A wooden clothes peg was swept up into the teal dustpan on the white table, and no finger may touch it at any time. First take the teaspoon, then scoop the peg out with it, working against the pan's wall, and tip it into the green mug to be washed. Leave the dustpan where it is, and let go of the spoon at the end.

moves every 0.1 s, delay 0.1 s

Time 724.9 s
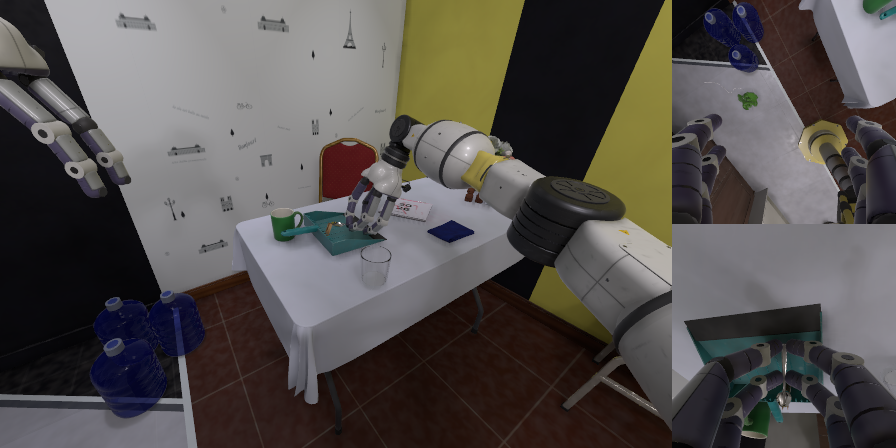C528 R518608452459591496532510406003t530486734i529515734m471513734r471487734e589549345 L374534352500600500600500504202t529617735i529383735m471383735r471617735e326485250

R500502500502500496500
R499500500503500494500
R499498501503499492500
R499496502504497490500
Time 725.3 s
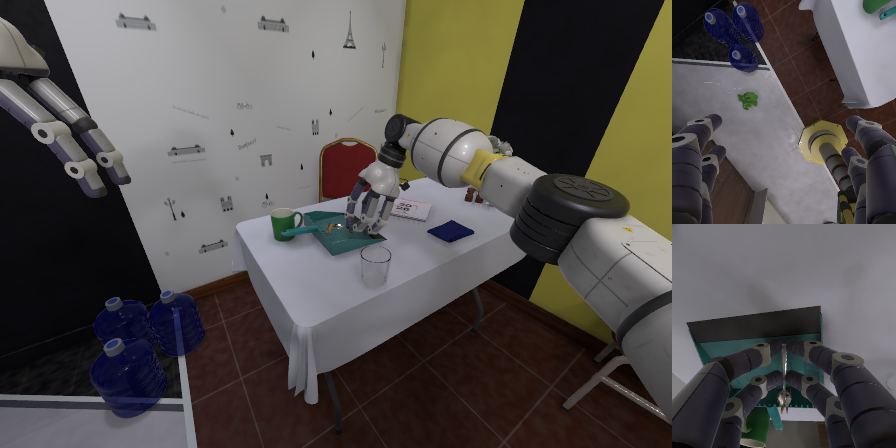C528 R518609452466594499533511406003t530486734i529515734m471513734r471487734e590548345 L374534352500600500600500504202t529617735i529383735m471383735r471617735e326485250

R499496503504497488500
R499496503505497486500
R498495503506497484500
R497494501505497485500
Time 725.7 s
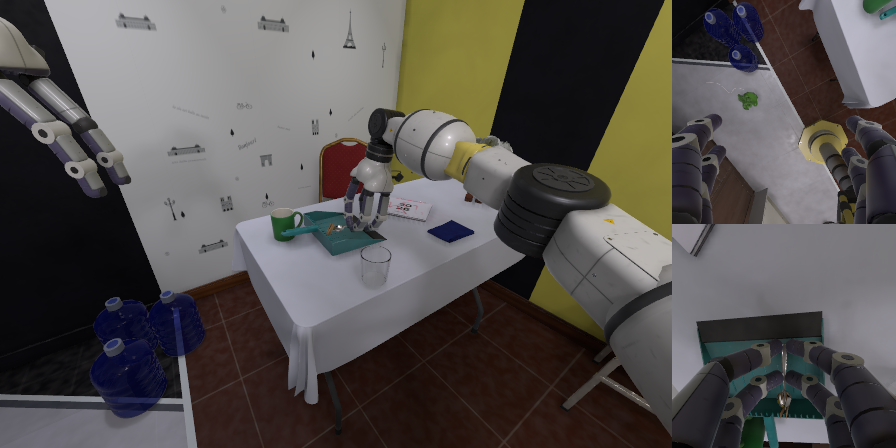C528 R518608454483599504539511409003t530486734i529515734m471513734r471487734e581544344 L374534352500600500600500504202t529617735i529383735m471383735r471617735e326485250

R495495500505497486500
R493496499506498485500
R491496498506499485500
R490496497506498486500e479489495
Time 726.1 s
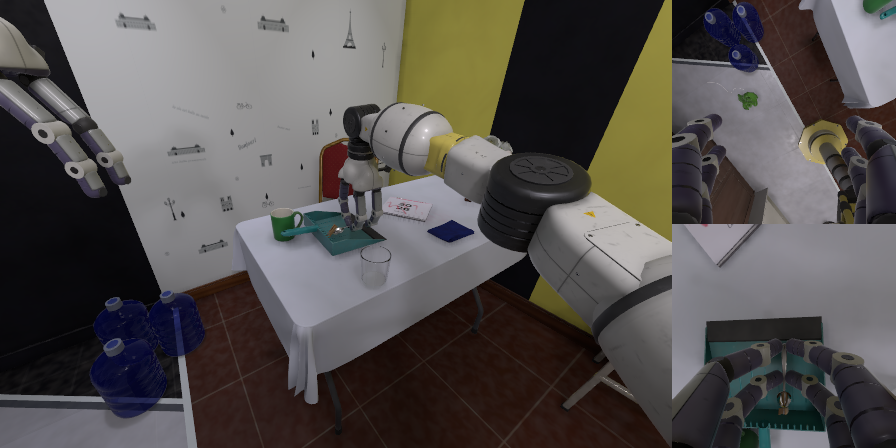C528 R517606454504599512544509411003t530486734i529515734m471513734r471487734e571539342 L374534352500600500600500504202t529617735i529383735m471383735r471617735e326485250

R490497496505498488500
R490497496504499490500
R490498495504500491500
R491499496504500492500
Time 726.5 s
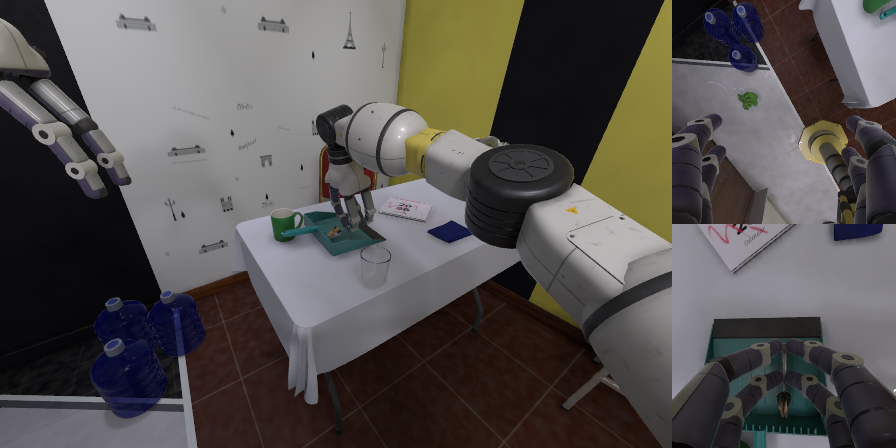C528 R514604453521596519547507412003t530486734i529515734m471513734r471487734e563536340 L374534352500600500600500504202t529617735i529383735m471383735r471617735e326485250

R493498496503500494500
R494499497502500496500
R496500498501500497500
hold
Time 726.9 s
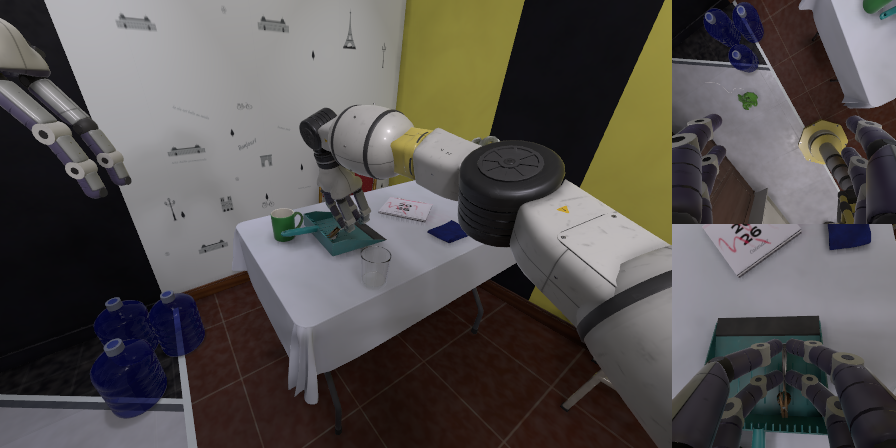C528 R511604452529593524548507413003t530486734i529515734m471513734r471487734e559535338 L374534352500600500600500504202t529617735i529383735m471383735r471617735e326485250

hold
hold
hold
R502503501498500504500
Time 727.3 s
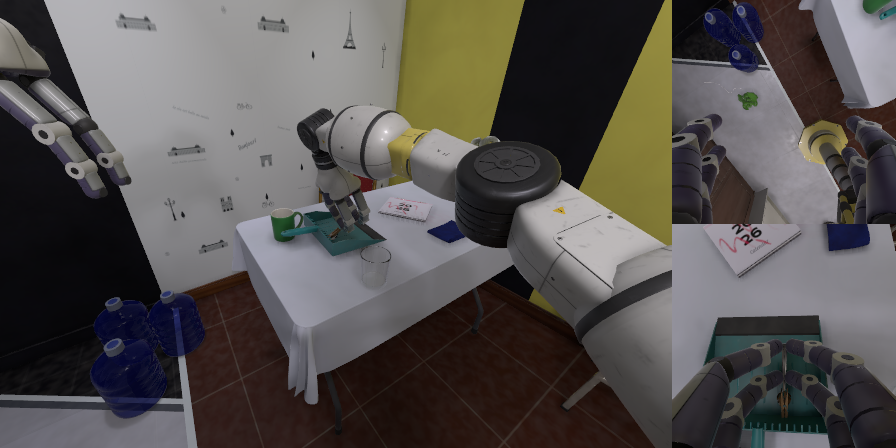C528 R511604451530593524548507413003t530486734i529515734m471513734r471487734e557535338 L374534352500600500600500504202t529617735i529383735m471383735r471617735e326485250

R504505502496500507500
R507507503495500510500
R505508503495500511500
R505509503495500511500
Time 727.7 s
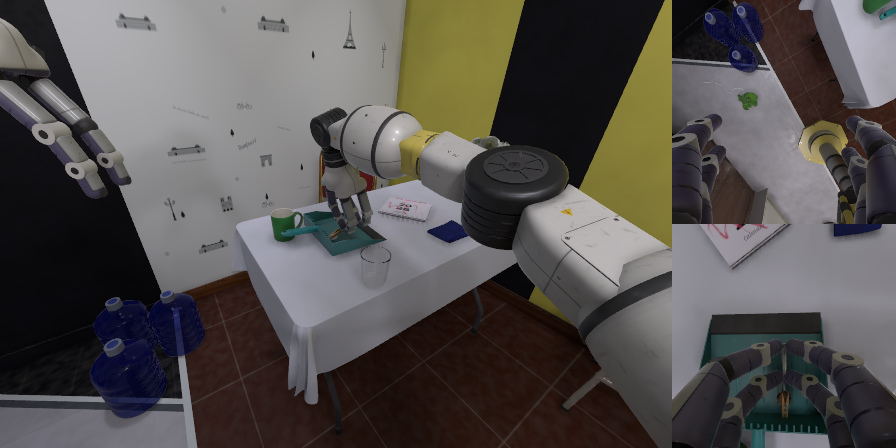C528 R512606452519596518547507412003t530486734i529515734m471513734r471487734e561537339 L374534352500600500600500504202t529617735i529383735m471383735r471617735e326485250

R505509502495500510500
R505508502496500509500
R504507502497500509500
R502506501497500508500
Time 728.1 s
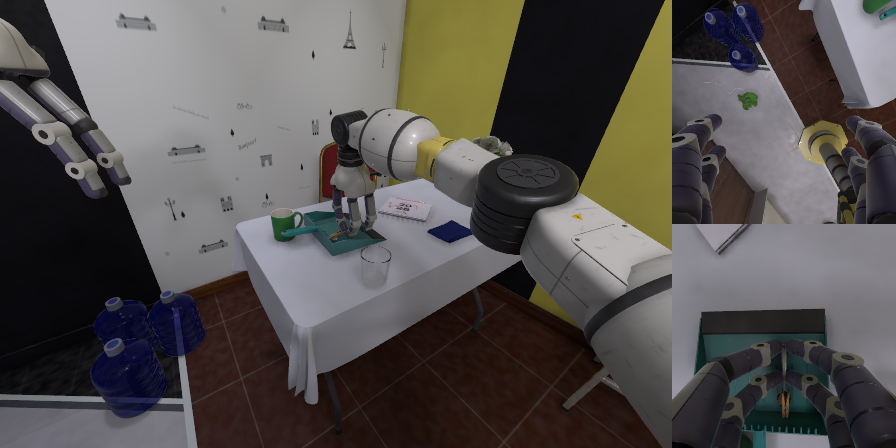C528 R514610453505599511546508412003t530486734i529515734m471513734r471487734e567540341 L374534352500600500600500504202t529617735i529383735m471383735r471617735e326485250

R502505501497500506500
R502501501498501504500
R503499500499501504500
R505498501499502503500
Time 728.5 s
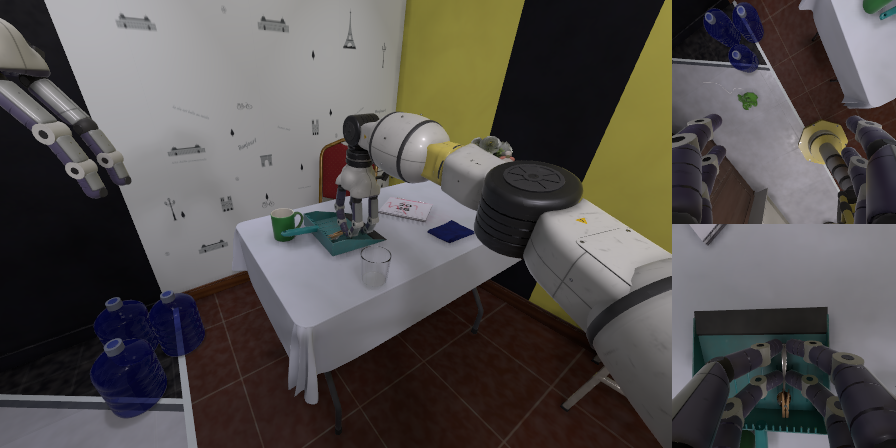C528 R514612453497600508545508411003t530486734i529515734m471513734r471487734e570543342 L374534352500600500600500504202t529617735i529383735m471383735r471617735e326485250

R507497501499502503500
R507496500498503504500
R509494500498504504500
R508493498498506504500
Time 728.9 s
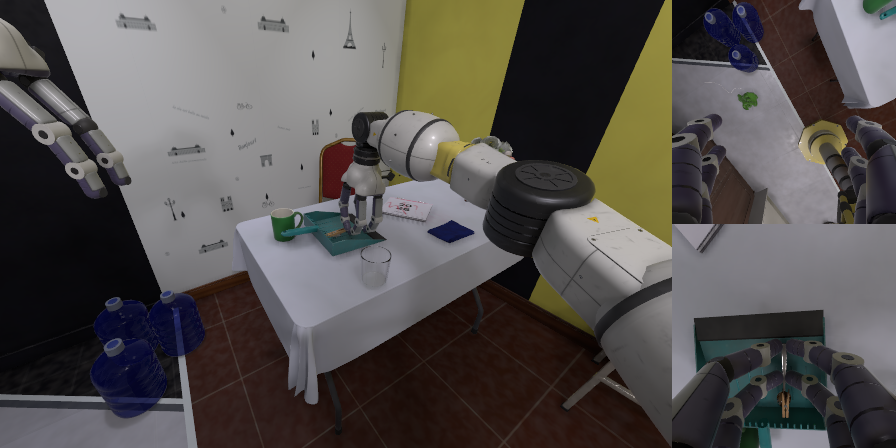C528 R517610453492599506541509409003t530486734i529515734m471513734r471487734e575542343 L374534352500600500600500504202t529617735i529383735m471383735r471617735e326485250

R506492496498507504500
R505490495498507504500
R503488494498507504500
R502488494499507502500
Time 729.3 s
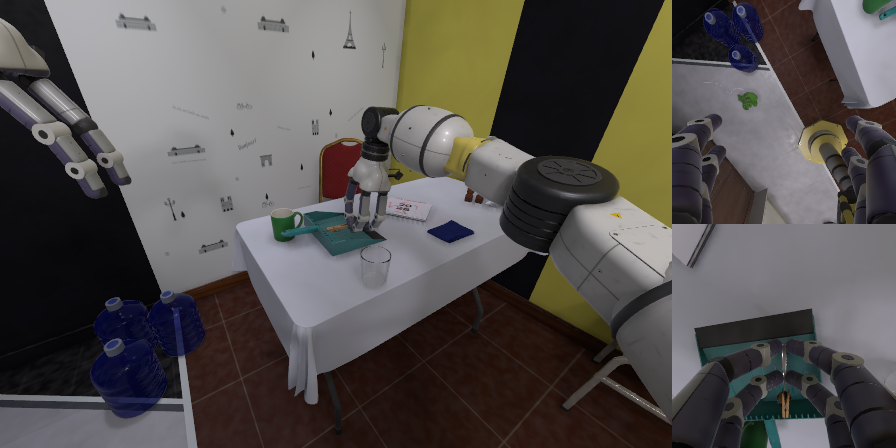C528 R519606451487599505530509405003t530486734i529515734m471513734r471487734e582541343 L374534352500600500600500504202t529617735i529383735m471383735r471617735e326486250

R501488494499506501500
R501493496499503501500
hold
hold
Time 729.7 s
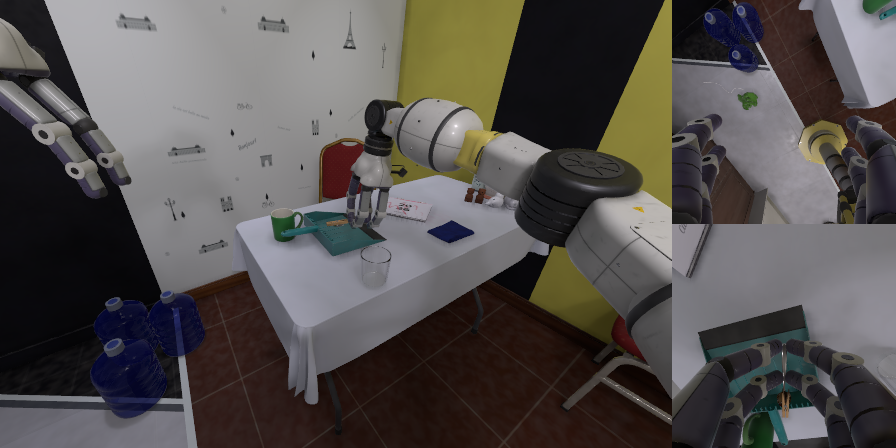C528 R519602449486599505523509403003t530486734i529515734m471513734r471487734e587538343 L374534352500600500600500504202t529617735i529383735m471383735r471617735e326486250

hold
R499490494499505500500
R498482489499511500500
R497478488499512500500
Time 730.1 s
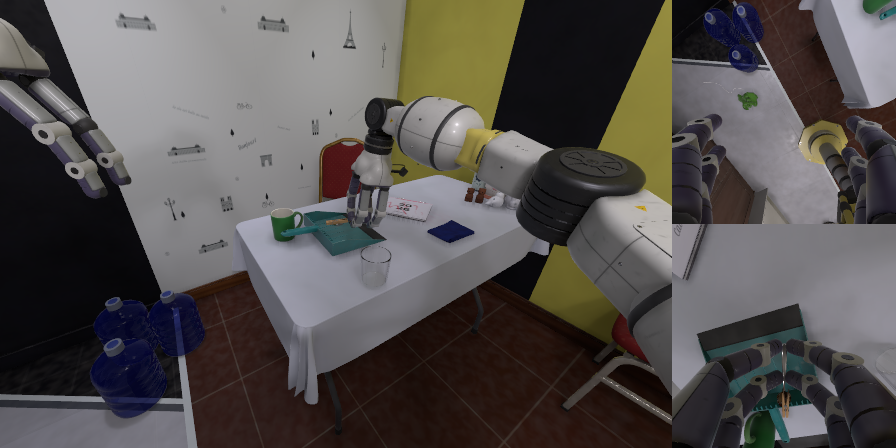C528 R519600447486599505518507402003t530486734i529515734m471513734r471487734e588537342 L374534352500600500600500504202t529617735i529383735m471383735r471617735e326485250

R496481489498512500500
R492486491498512501500
R487488491498512501500
R484491492498511501500
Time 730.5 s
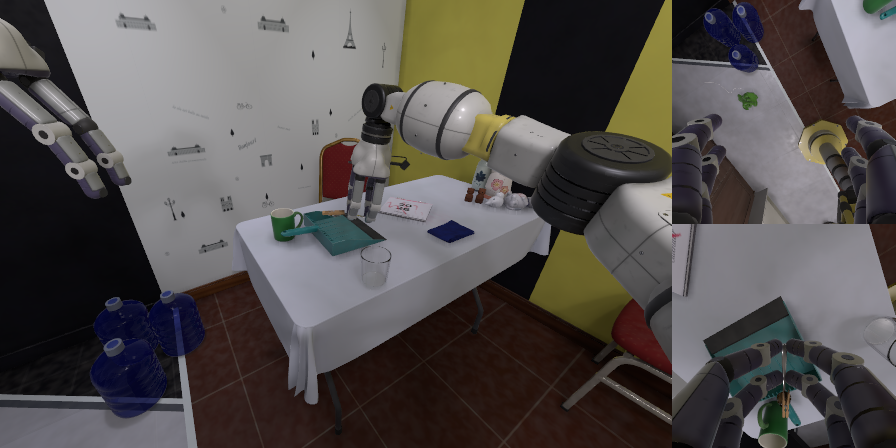C528 R516592443487599507499507400003t530486734i529515734m471513734r471487734e592532341 L374534352500600500600500504202t529617735i529383735m471383735r471617735e326486250

R480494493498511501500
R478496495498511500500
R477496495498512500500
R475497495499511501500
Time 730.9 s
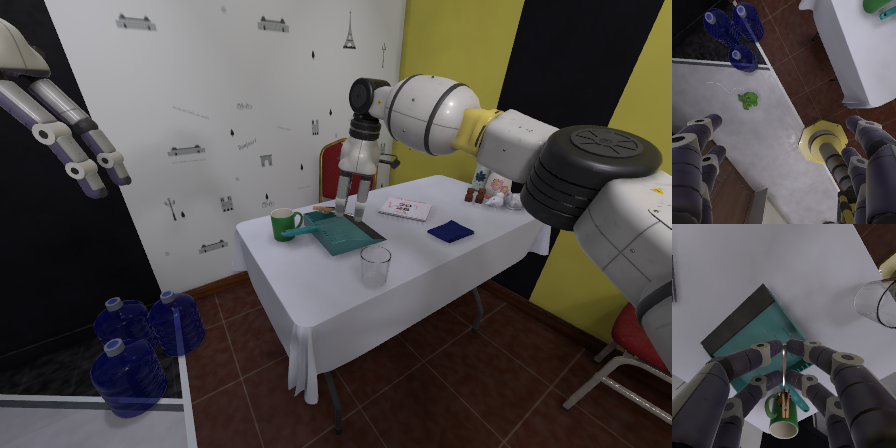C528 R507590440487599506480504402003t530486734i529515734m471513734r471487734e586530340 L374534352500600500600500504202t529617735i529383735m471383735r471617735e326485250

R475499496500511501500
R473500497500512501500
R472500497499512501500
R472501496499511501500
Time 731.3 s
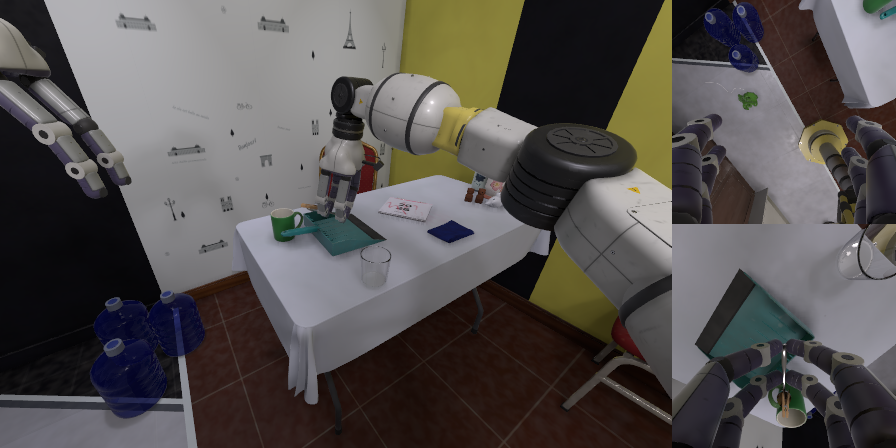C528 R496589438487599507462502407003t530486734i529515734m471513734r471487734e578529340 L374534352500600500600500504202t529617735i529383735m471383735r471617735e326485250

R472501497500511501500
R473501498500511501500
R474502498500511500500
R476504499501509500500
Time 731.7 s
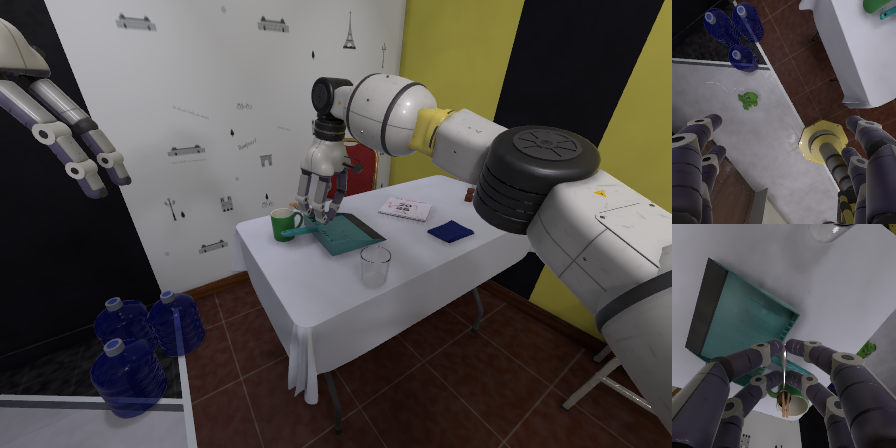C528 R484590437487599508447500415003t530486734i529515734m471513734r471487734e566530338 L374534352500600500600500504202t529617735i529383735m471383735r471617735e326485250

R478505501501507500500
R483505502501506500500
R486505502501504500500
R492503502501502500500
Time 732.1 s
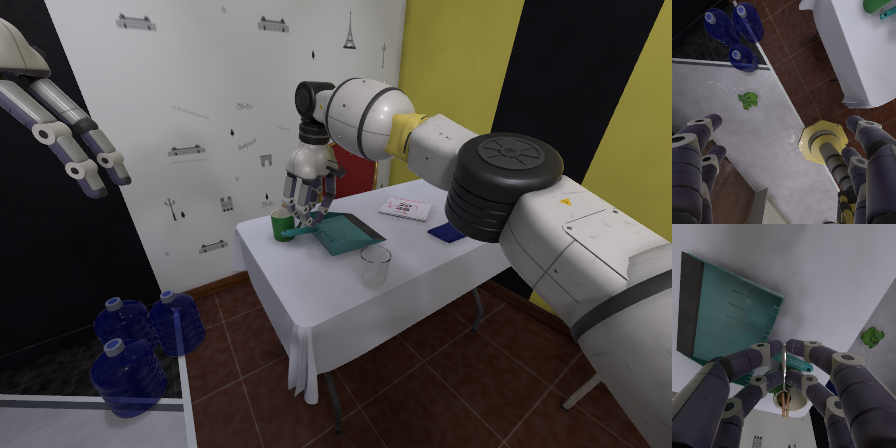C528 R475592437488599509438500422003t530486734i529515734m471513734r471487734e554532336 L374534352500600500600500504202t529617735i529383735m471383735r471617735e326485250

R498501501
R500500500501500500500
hold
hold
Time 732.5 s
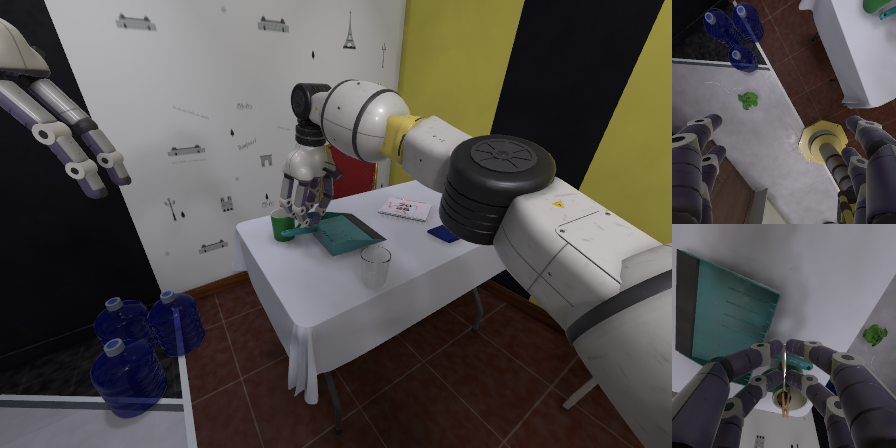C528 R474592438489599510437501423003t530486734i529515734m471513734r471487734e551532336 L374534352500600500600500504202t529617735i529383735m471383735r471617735e326486250

R501500503503496497500
R502500506505492494500
R501499507505490494500
R502499508505490493500
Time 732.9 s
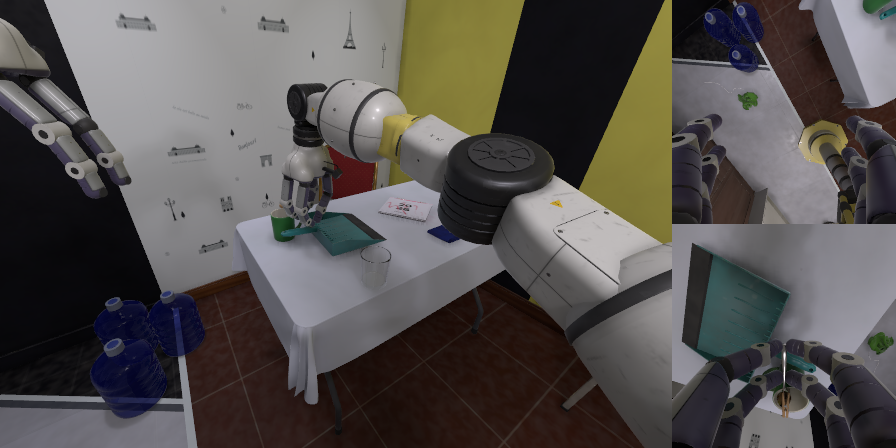C528 R475592439493599514443508418003t530486734i529515734m471513734r471487734e551532335 L374534352500600500600500504202t529617735i529383735m471383735r471617735e326485250

R503498508505490493500
R502498507505490494500
R503497507505490494500
R502497508505490494500
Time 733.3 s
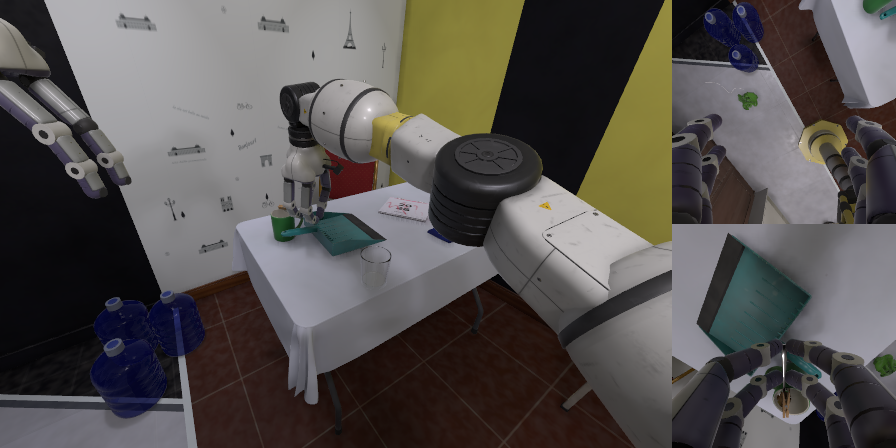C528 R476592443500598520458518411003t530486734i529515734m471513734r471487734e546532334 L374534352500600500600500504202t529617735i529383735m471383735r471617735e326485250

R501497508505489494500
R501497508505489494500
R502497508505490494500
R501497508504490494500
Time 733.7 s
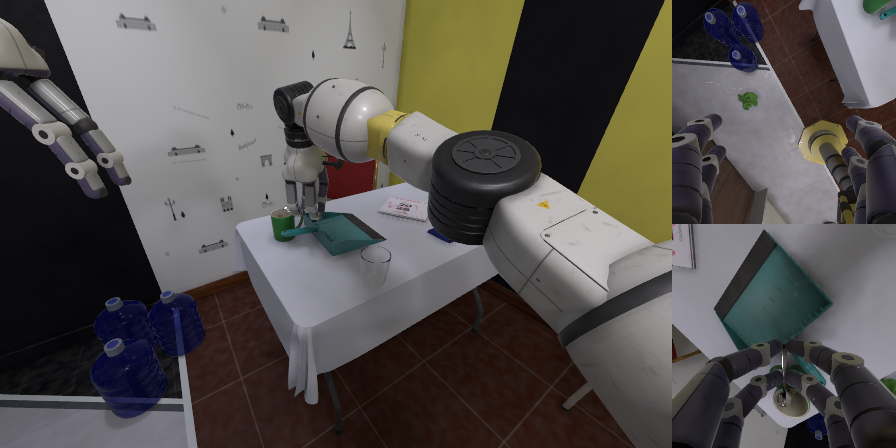C528 R477590447505596527476527407003t530486734i529515734m471513734r471487734e545531333 L374534352500600500600500504202t529617735i529383735m471383735r471617735e326486250

R500498508504489494500
R499498509504489495500
R499497508504489495500
R498497508504489495500
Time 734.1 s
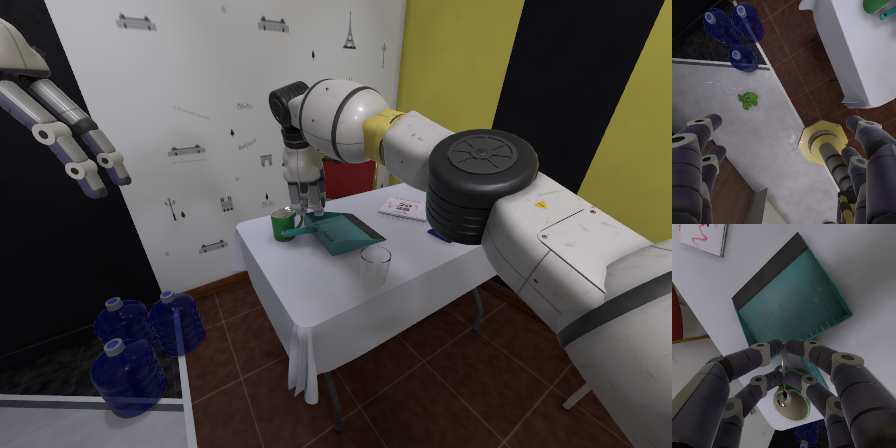C528 R478589451508594533495534406003t530486734i529515734m471513734r471487734e544530332 L374534352500600500600500504202t529617735i529383735m471383735r471617735e326486250

R498497508504489495500
R498497508503489494500
R498496508503490494500
R496496508504490494500
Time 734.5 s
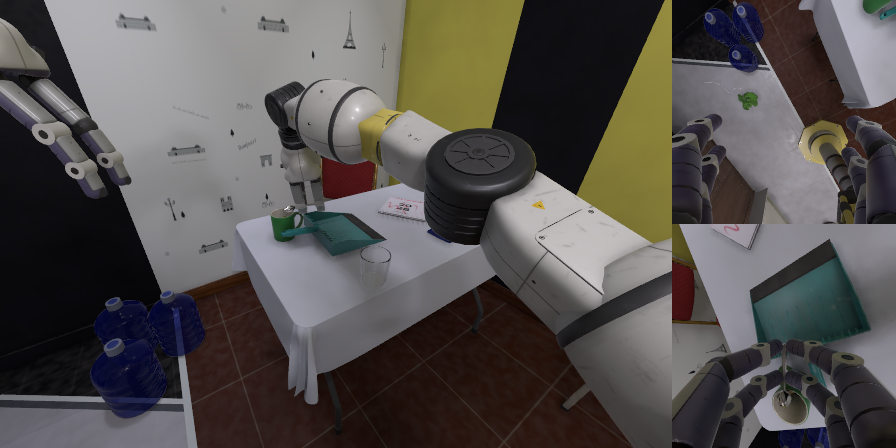C528 R477588454510592539515537408003t530486734i529515734m471513734r471487734e543530332 L374534352500600500600500504202t529617735i529383735m471383735r471617735e326486250

R497496508505490493500
R496496506504489493500
R494496506504489493500
R495495506504490493500
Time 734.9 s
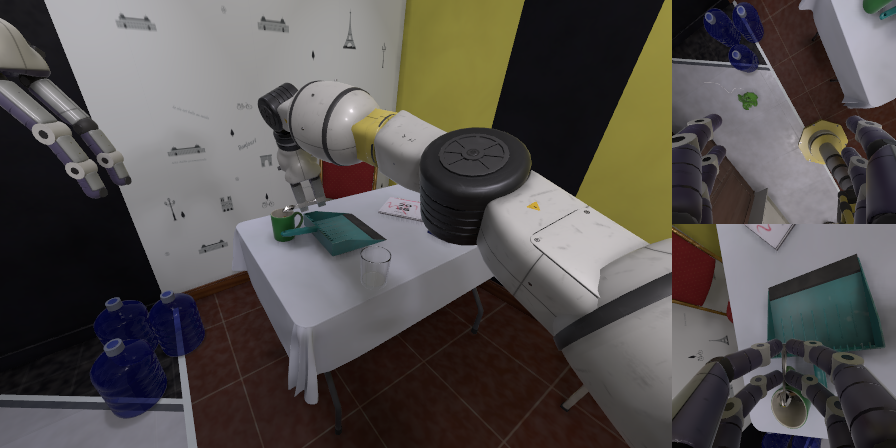C528 R475586458512588546533540414003t530486734i529515734m471513734r471487734e541530331 L374534352500600500600500504202t529617735i529383735m471383735r471617735e326486250

R494496506504490493500
R494496506504490493500
R493496505503490493500
R493496505503490493500i501481492m501485494r501515494
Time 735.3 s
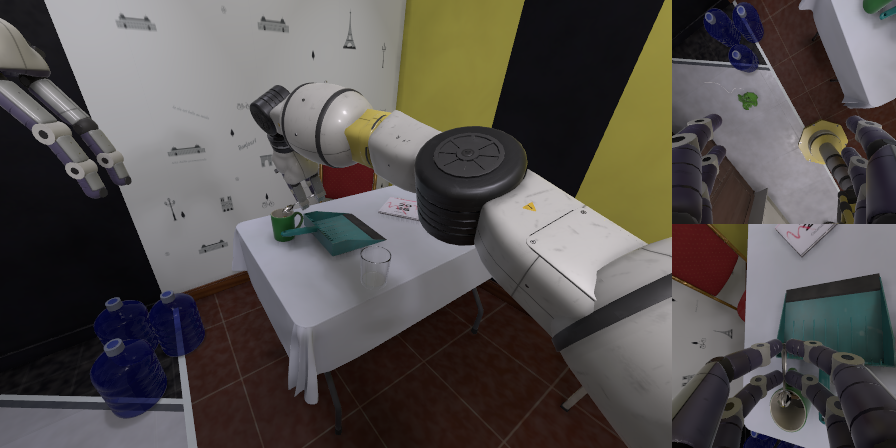C528 R473584461514584552551539423003t530486734i529515734m471513734r471487734e540529330 L374534352500600500600500504202t529617735i529383735m471383735r471617735e326485250

R493496505504490494500
R493497505504489494500
R493497504504489493500e506491499
R493497503504490494500
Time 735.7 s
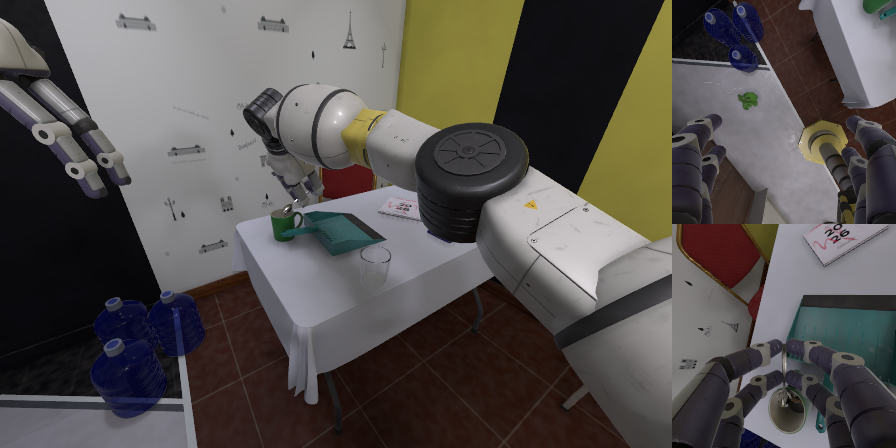C528 R470582463514580559567536435003t530486734i529515734m471513734r471487734e540528330 L374534352500600500600500504202t529617735i529383735m471383735r471617735e326485250

R492496502504490494500
R493495502504490494500
R492496501504489494500
R492496500504490494500
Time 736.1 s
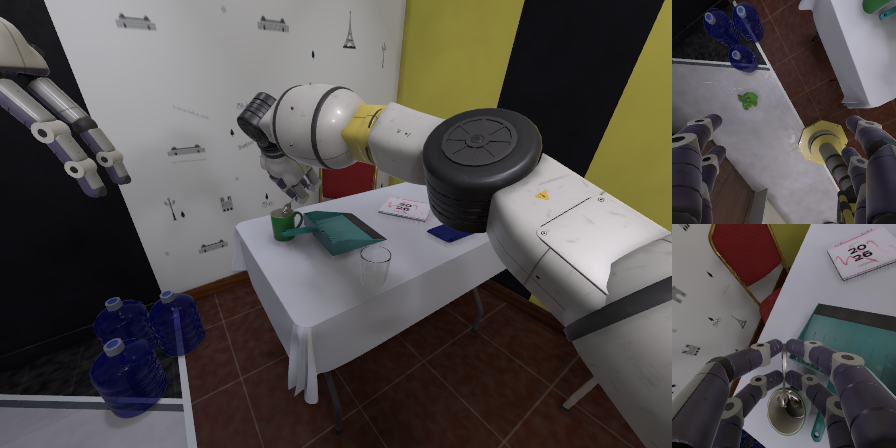C528 R466580464513574566579532448003t530486734i529515734m471513734r471487734e542524329 L374533352500600500600500504202t529617735i529383735m471383735r471617735e326485250

R492496500505490494500
R491495500504490494500
R496497500502495497500
Ri501481492m501485494r501515494
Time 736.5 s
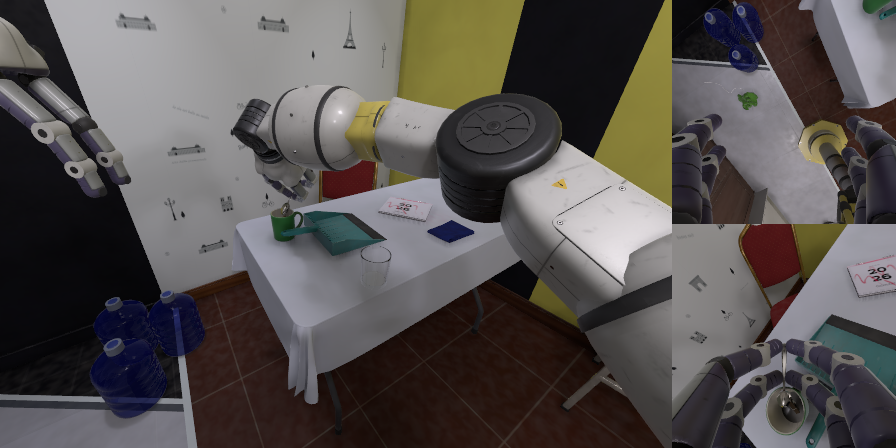C528 R463578465510569572589527462003t530486734i529515734m471513734r471487734e545521329 L374533352500600500600500504202t529617735i529383735m471383735r471617735e326485250

Ri501481492m501485494r501515494
R500500500i501481492m501485494r501515494
R500498499i501481492m501485494r501515494
R503485497500500499500i501481492m501485494r501515494
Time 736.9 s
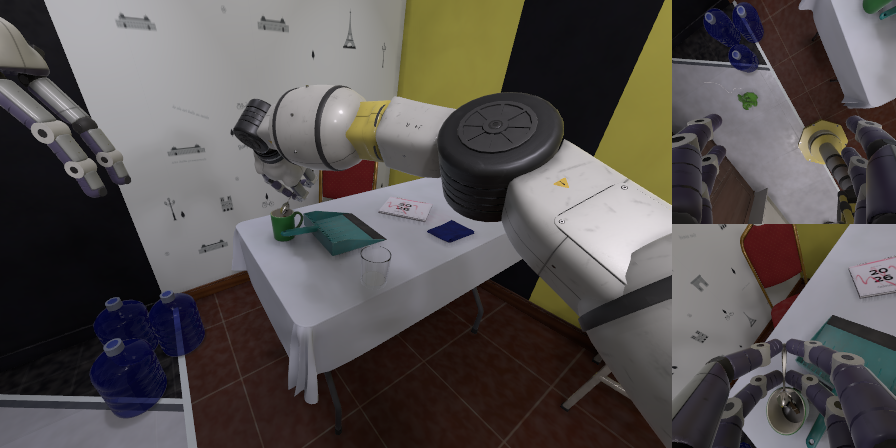C528 R463578465510569572589527462003t530486734i529515734m471513734r471487734e546520329 L374533352500600500600500504202t529617735i529383735m471383735r471617735e326485250

R507472493500502498500i501481492m501485494r501515494
R516474484500504497500i501481492m501485494r501515494
R523488476501506496500t499513494i501481491m501485493r501515493
R529498474501508495500i501481491m501485493r501515493
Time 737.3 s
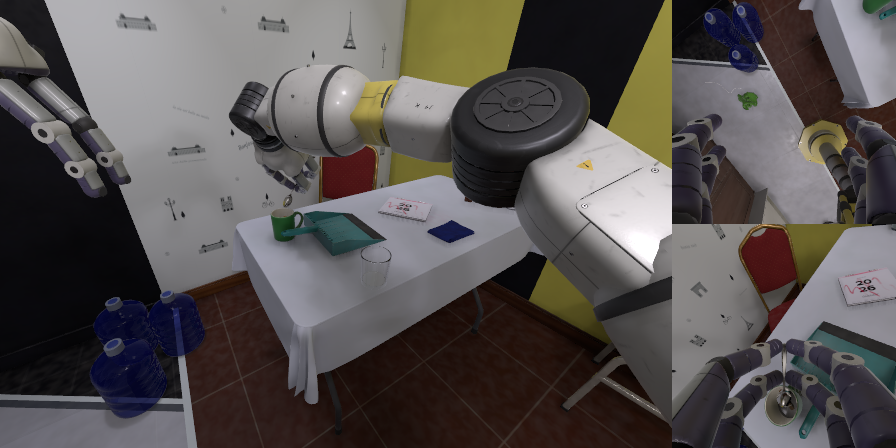C528 R468569460515567572588525459003t530486734i529515734m471513734r471487734e548515328 L374534352500600500600500504202t529617735i529383735m471383735r471617735e326485250

R529502473500508494500i501481492m501485494r501515494
R529505473499510493500i501481492m501485494r501515494
R528510475498511494500
R524520481497513494500
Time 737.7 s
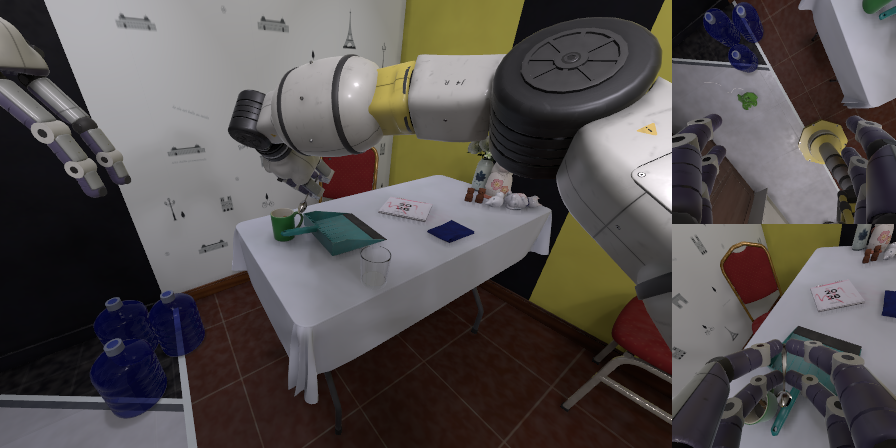C528 R481570448528563572584519450003t529486734i529515734m471513734r471487734e556505325 L374533352500600500600500504202t529617735i529383735m471383735r471617735e326486250

R520528488497515494500
R512536494496513496500
R507537499497510497500
R504534501
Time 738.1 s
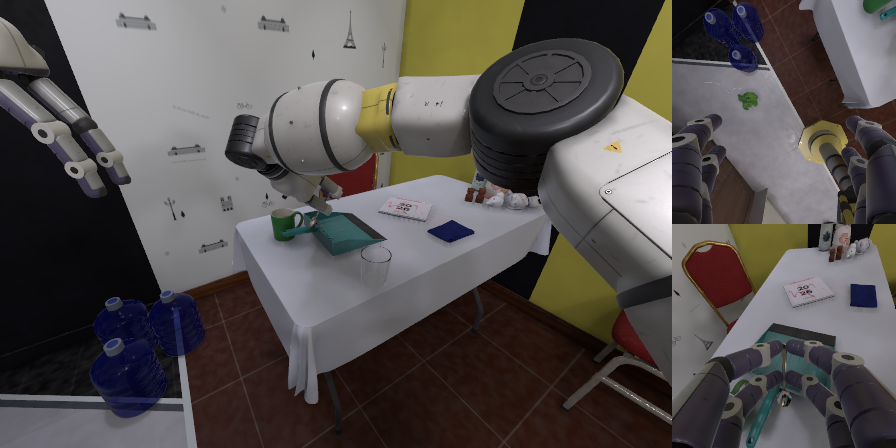C528 R489582443543564564575513436003t529486734i529515734m471513734r471487734e552509326 L374534352500600500600500504202t529617735i529383735m471383735r471617735e326485250

R502527501e492510503
R503514501e498503502
R505504502
R507500503
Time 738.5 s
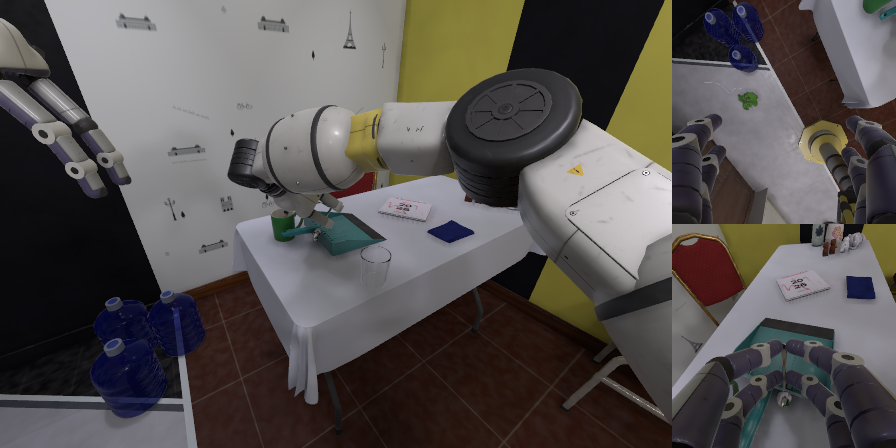C528 R490592444546563562574511433003t529486734i529515734m471513734r471487734e548515328 L374534352500600500600500504202t529617735i529383735m471383735r471617735e326486250

R507500503
R507500502
R507500502
R507500503
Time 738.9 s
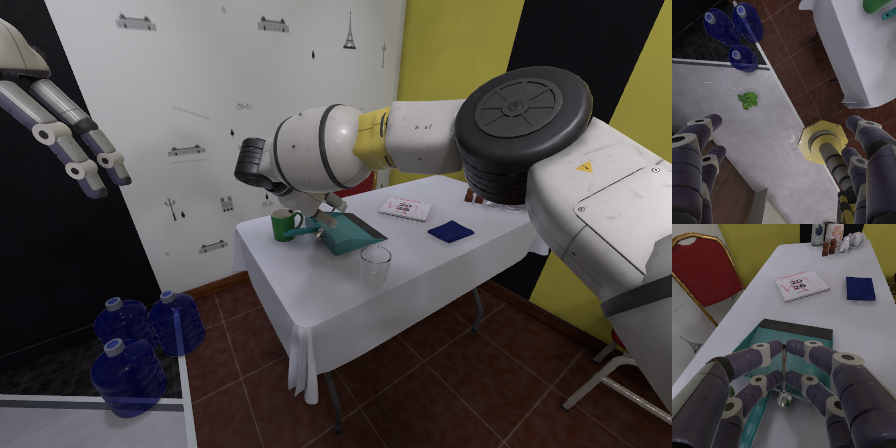C528 R493592445546564562574512433003t529486734i529515734m471513734r471487734e551514328 L374534352500600500600500504202t529617735i529383735m471383735r471617735e326486250

R507500503
R508500503
R508500502
R507501502
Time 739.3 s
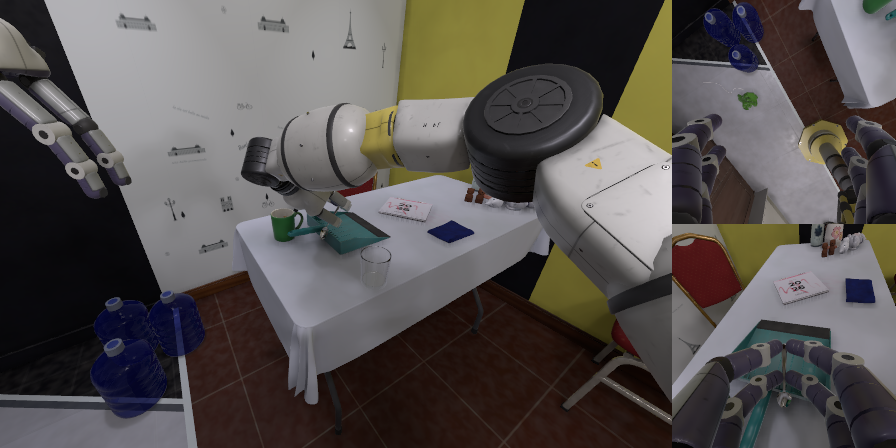C528 R497592446546564562574512433003t529486734i529515734m471513734r471487734e553514329 L374534352500600500600500504202t529617735i529383735m471383735r471617735e326486250

R505500502
R501498500
R497495498
R495486497
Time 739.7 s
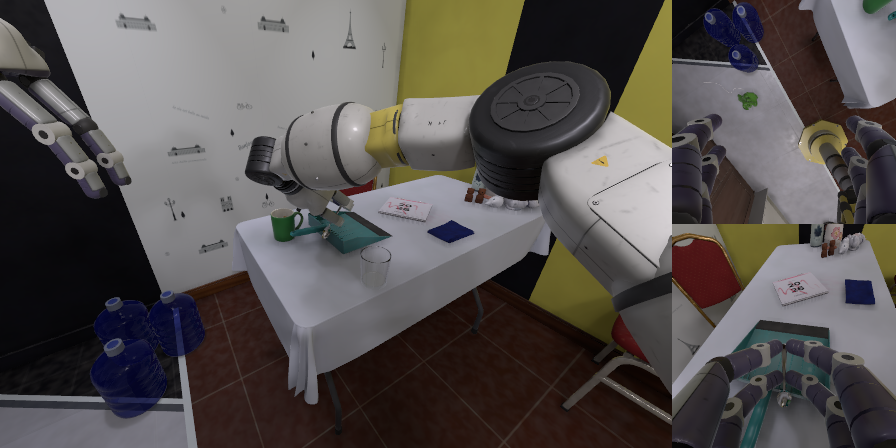C528 R498591446546564562574512434003t529486734i529515734m471513734r471487734e555513329 L374534352500600500600500504202t529617735i529383735m471383735r471617735e326486250

R497478498
R498473499
R498475499
R499485500
